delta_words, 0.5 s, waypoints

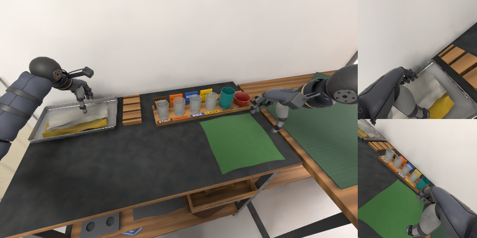R 268 358 348, -1 100 3, -35 -3 93, 74, tips 15 3 124, 21 91 126, 4 92 125, -12 92 122, -27 90 109. L -383 431 513, 2 100 -6, 19 -7 -98, 84, tips 15 3 124, 21 -96 125, 4 -97 125, -13 -97 121, -28 -96 107. Base. Head 7 46. Camera 522, 0 72 70, 100 0 0

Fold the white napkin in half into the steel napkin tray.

R right 0t500500500i500500500m500500500r500500500l499503498 L right 2 down 6 away 4 tipaway 0 open 12t500509499i500493500m500490500r500494500l500492496 B500500500
